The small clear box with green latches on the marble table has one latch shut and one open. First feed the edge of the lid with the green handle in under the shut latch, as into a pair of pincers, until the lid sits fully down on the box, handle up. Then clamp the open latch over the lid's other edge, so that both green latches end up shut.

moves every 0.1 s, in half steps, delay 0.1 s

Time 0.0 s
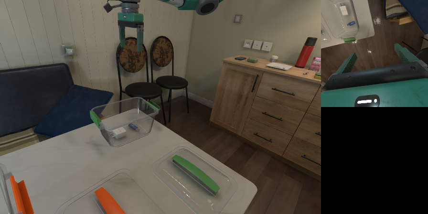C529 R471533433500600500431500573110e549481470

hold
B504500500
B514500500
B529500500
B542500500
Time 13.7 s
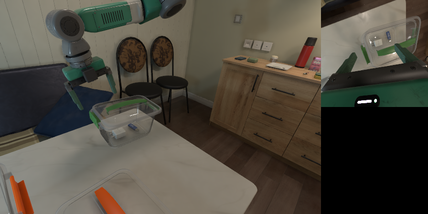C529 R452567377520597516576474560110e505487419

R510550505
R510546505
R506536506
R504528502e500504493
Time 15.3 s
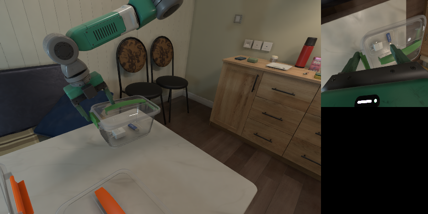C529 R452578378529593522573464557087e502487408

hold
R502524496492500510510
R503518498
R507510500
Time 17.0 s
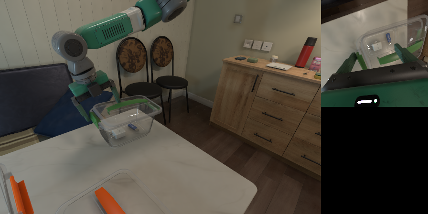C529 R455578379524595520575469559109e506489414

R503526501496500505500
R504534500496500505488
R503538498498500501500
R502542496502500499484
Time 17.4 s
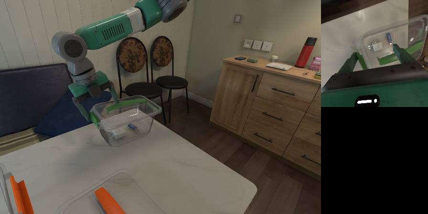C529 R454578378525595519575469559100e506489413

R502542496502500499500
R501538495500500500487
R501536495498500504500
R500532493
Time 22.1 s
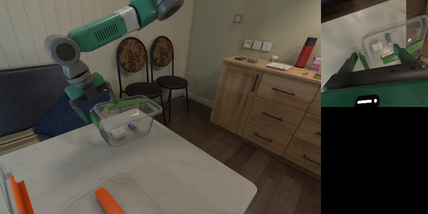C529 R453579378528593523573464558107e502488408

R506494506494502506503
R509500507
R507504508
R504502502
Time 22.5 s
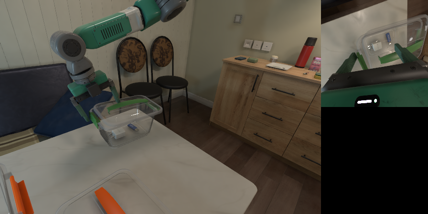C529 R454578379525595520575468558110e505489413

hold
hold
R500502500
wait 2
R500508500498500504500
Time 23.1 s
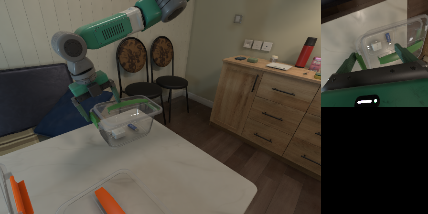C529 R455578379525595519575468558110e505489414

R501516497496500505500
R503520498495498508500
R502526496493498509500
R504530495490500511500
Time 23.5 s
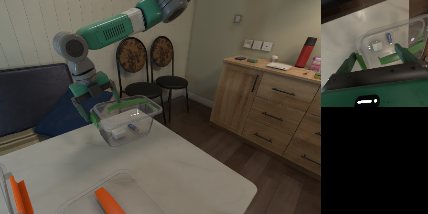C529 R454578379523596518575471559110e506490415

R501534495492500510472
R499540491500500500500
R494544487507498491500
R501542490507500491500
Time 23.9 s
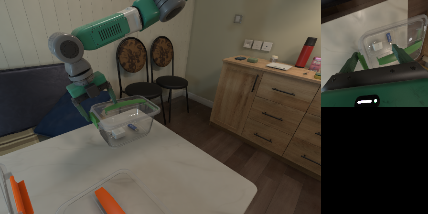C529 R453579378528594522574465558088e504489412

R507502503498500501500
hold
hold
R498502501496500505503
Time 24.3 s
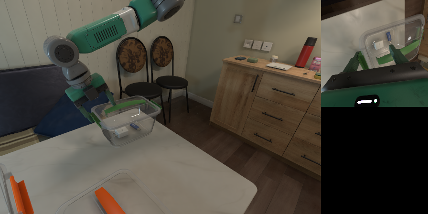C529 R454579377531592523572462557082e502489407

hold
hold
R497506499497500507500
R496508498495500510500
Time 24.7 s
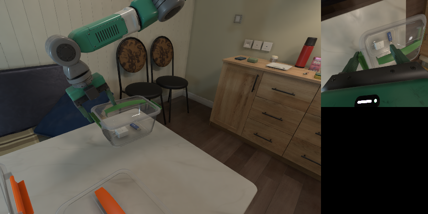C529 R454579377529593522573463558085e503489408

R496510498490498515500
R496510498488498519500
R497510499485500521497
R499508498481500523494
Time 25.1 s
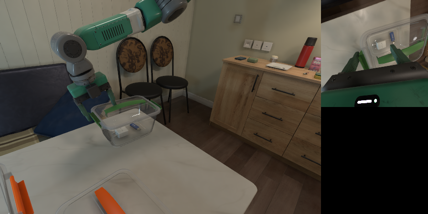C529 R454578377522596518575472559087e506490413

R500508500481500523500
R500510500485498521492
R503512501487498517500
R502514499e526508524
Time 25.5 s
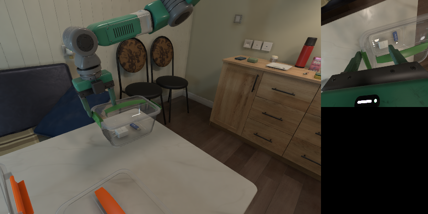C529 R454577378512599510577484561078e512493421

R502516499492500510500
hold
hold
hold
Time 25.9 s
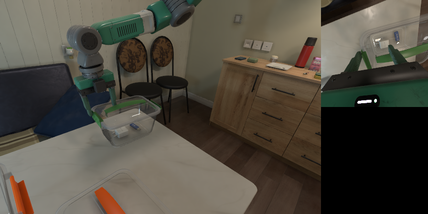C529 R454576378509599508578488562077e514493424

R499506498497500507504
R498492497
R500464500
R510438508493500509500
R533444532488500514500e569502573
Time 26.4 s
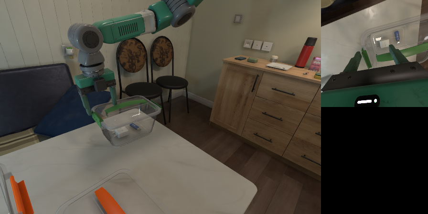C529 R454574377507599507578490562081e515493425

R563468551481500523500e616512591
R580490564477500528500e653514595
R583500564475500529503e669506583
R583504564474498530500e671492570
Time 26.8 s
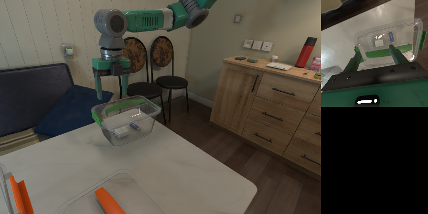C529 R464566386493600496578508562081e535494441

R583504564474498530500e670476561
R584508566475500532500e667464549
R583512564475500529500e656454534
R578518560477500528500e632448526
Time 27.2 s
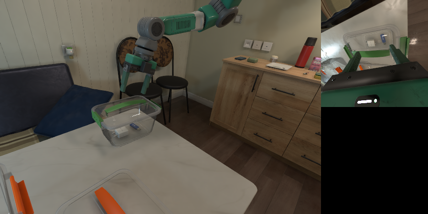C529 R480567398472594479573535559084e568491453

R569522557479500524500e603446520
R549520543485502518500e563456516
R531514528490500511500e532468514
R515508514494500506500e512482509
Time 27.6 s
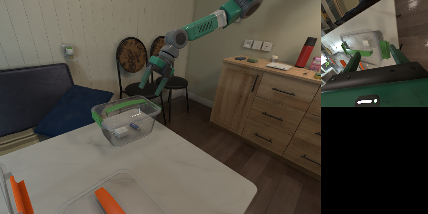C529 R493570409457584467566554553084e589481457

hold
hold
hold
hold
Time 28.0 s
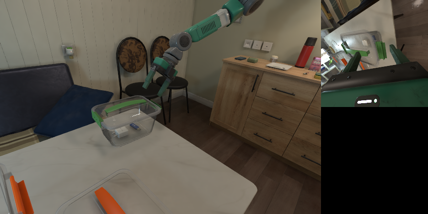C529 R495571411455582465564557551084e591479458

R495508496
R488518491501500497500
R481530484
R477536481502500496500
R480538482
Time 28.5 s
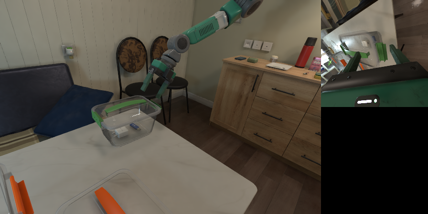C529 R493574409456583465565556551084e588482457

R482534485
R489526493
R495520496500500500493
R496510498
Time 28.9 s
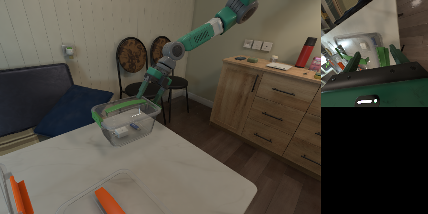C529 R490581406457584466566555552084e584487454

R499512498502500496496
R499510498507500491500
R499506498511500487493
R500504500516500481500
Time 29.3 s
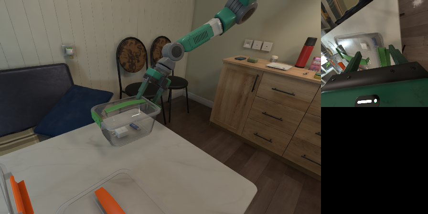C529 R489581406457583466565555552079e583488454

R499504498519500477491
R499502498519500477500
R502504499518500475494
R499504498520500474500
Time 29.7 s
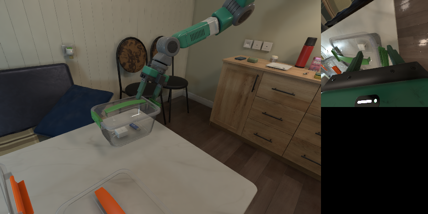C529 R489579406467591474571542557070e580489453

R502504499521500473493
R498504497521500476500
R499506498517500478492
R496508493515500482500
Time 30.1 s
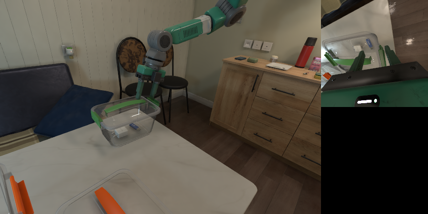C529 R488577405480597484575525561058e571491453

R496508493512500486492
R493510492509500488500
R497512495507500491496
R494512494
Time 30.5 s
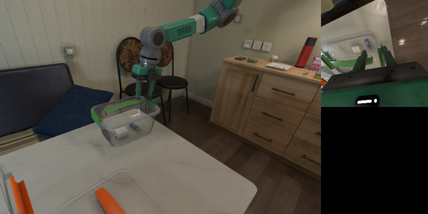C529 R487576404489599491577515562045e565492452

R497512495
R497512495502500496500
R497512495502500496506
hold
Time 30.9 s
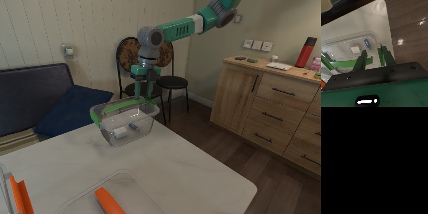C529 R486576404490599492577513562044e563493451

hold
R503504501502500496510
R504490502502500496514
R504464502502500499500
